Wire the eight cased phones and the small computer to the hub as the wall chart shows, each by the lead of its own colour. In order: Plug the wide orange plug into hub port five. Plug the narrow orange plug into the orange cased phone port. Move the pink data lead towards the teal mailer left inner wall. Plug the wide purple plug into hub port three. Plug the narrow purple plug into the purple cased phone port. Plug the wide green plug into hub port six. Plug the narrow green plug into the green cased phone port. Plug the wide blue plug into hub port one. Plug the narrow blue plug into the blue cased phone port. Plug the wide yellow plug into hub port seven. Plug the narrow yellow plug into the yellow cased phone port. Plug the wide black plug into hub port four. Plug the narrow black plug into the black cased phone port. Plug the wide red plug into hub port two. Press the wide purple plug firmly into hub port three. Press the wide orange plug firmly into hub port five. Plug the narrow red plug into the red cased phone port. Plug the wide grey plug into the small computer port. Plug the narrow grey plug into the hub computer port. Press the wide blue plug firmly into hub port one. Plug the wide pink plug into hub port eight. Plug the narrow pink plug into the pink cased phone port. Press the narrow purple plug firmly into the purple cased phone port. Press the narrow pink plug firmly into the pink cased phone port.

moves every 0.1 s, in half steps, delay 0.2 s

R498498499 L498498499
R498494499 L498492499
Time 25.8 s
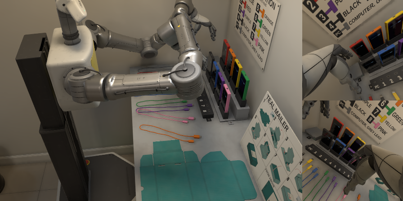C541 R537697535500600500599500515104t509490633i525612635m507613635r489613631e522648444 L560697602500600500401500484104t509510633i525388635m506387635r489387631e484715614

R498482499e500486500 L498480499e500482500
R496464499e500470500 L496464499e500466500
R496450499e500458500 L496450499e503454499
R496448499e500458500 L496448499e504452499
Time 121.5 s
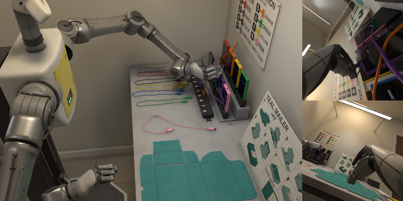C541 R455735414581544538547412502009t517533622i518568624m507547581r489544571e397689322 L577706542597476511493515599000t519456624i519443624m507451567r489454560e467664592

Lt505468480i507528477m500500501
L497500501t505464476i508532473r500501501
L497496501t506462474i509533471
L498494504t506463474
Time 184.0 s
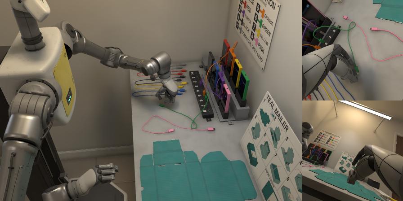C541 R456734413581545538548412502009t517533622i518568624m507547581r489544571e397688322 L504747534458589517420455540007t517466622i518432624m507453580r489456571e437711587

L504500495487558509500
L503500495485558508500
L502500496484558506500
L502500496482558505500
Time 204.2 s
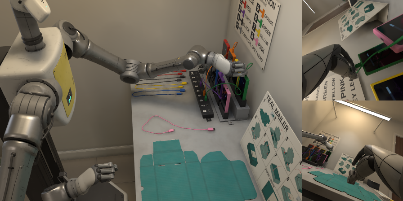C541 R456732413581544539547412501009t517533622i518568624m507547581r489544571e396687321 L598691519597515517481508598000t518459621i520438622m507453576r489456567e464711550

Lt500501500i499500500m500500501
L493496501t500499500i500502500
L483494499e492510489
L472494498502500496500t500499500
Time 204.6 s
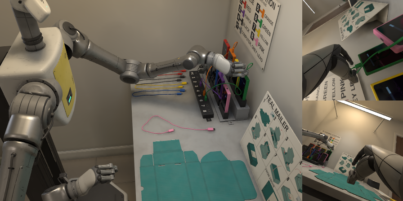C541 R456734413581544538547412502009t517533622i518568624m507547581r489544571e396688322 L597691519597515517481508598008t517467622i518431624m507454579r489456571e464712550

L462498496504496486500
L458502500510494474500
L458510505517492459500
L457516511522490448500
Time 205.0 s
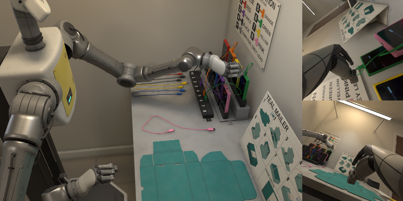C541 R456734413581544538547412502009t517533622i518568624m507547581r489544571e396688322 L590690518598505520480506598007t517466622i518432624m507454579r489456571e457718548

L450522517524488443500
L443524522528490445500
L437528526532494446500
L435530531533498447500
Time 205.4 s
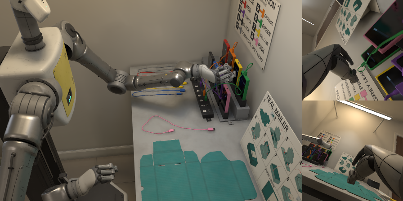C541 R456734413581544538547412502009t517533622i518568624m507547581r489544571e396688322 L582692520592470524474499597007t517466622i518432624m507454579r489456571e447725548

L430534536536506451500
L431534539540514457500
L432532541544520463500
L434530542547526469500e494434616
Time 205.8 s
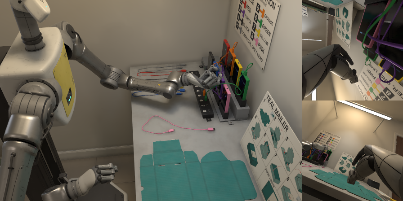C541 R456734413581544538547412502009t517533622i518568624m507547581r489544571e396688322 L567697526576436511473484595007t517466622i518432624m507454579r489456571e437727560

L439526540549530476500e503420612
L446520541550532483500
L449516538552534489500
L453512535554536494500
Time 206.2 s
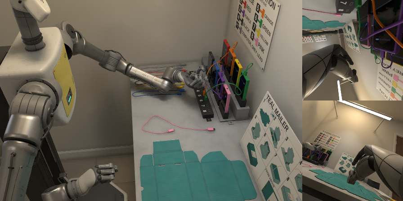C541 R456734414581544538547412502009t517533622i518568624m507547581r489544571e396688322 L552703532559425470487454588007t517466622i518432624m507454579r489456571e434711588

L457510535554536499500
L461508532555534501500
L463508531556532504500
L464506530557530507500
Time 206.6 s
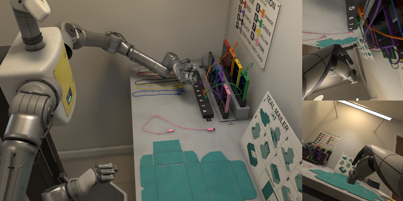C541 R456734414581544538547412502009t517533622i518568624m507547581r489544571e396688322 L542707537545443431505425566007t517466622i518432624m507454579r489456571e437691603

L464506530558528509500
L467506529559526510500
L470506526559524510500e531400514
L471508524559522510500
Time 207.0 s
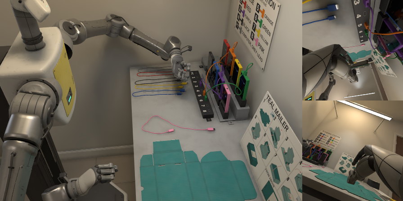C541 R456734414581544538547412502009t517533622i518568624m507547581r489544571e396688322 L534711542531478407520406529007t517466622i518432624m507454579r489456571e440671610

L473510525562520509500
L473512525562518509500
L475514526563514507500
L475516526565512504500
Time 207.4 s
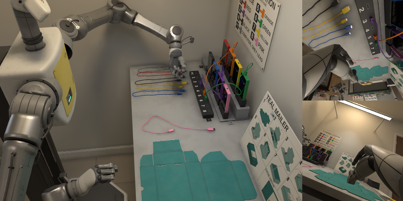C541 R456734414581544538547412502009t517533622i518568624m507547581r489544571e396688322 L528715546519515403527404490007t517466622i518432624m507454580r489456571e444657611

L477520527564510501500
L478524527564510499500
L481528526563510497500
L482530525563508492500
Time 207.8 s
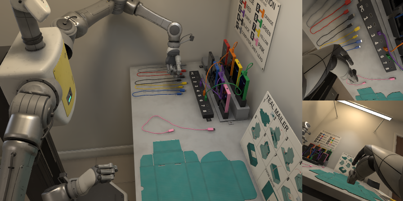C541 R456734414581544538547412502009t517533622i518568624m507547581r489544571e396688322 L522723553510561421526422443007t517466622i518432624m507454580r489456571e449641609

L482536525561508487500e538462471
L480540524561508482500
L480544524558510479500
L479548526557510473500
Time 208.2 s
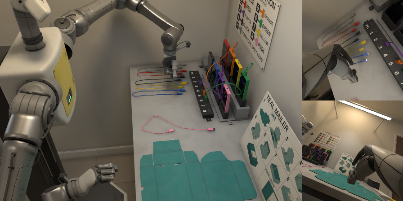C541 R456734414581544538547412502009t517533622i518568624m507547581r489544571e396688322 L518732559512588453516452414007t517466622i518432624m507454580r489456571e455634604

L479552526553512467500
L477554520546512464500
L478548514537512462500
L481540507528510464500
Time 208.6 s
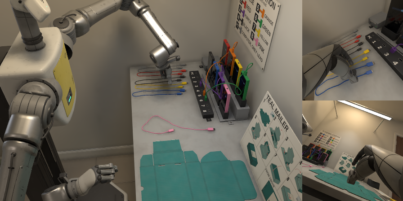C541 R456734414581544538547412502009t517533622i518568624m507547581r489544571e396688322 L515743565527595482503481402007t517466622i518432624m507454580r489456571e461635600

L486530502518508471500
L488518501510506478500
L493508501
hold
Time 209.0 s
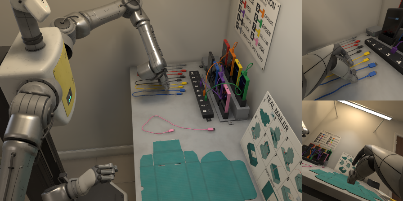C541 R456734414581544538547412502009t517533622i518568624m507547581r489544571e396688322 L512750567547588496493499400007t517466622i518432624m507454580r489456571e465644596

L498498499501500498500
hold
hold
L519512502501500507500
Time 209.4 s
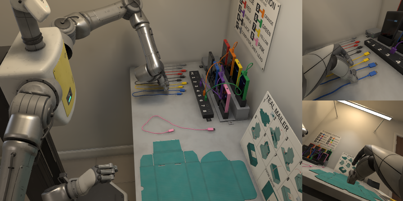C541 R456734414581544538547412502009t517533622i518568624m507547581r489544571e396688322 L512751567550587496492500400007t517466622i518432624m507454580r489456571e466646596

L537524502500500513500
L531526499499500511500
L513522500
L500518500
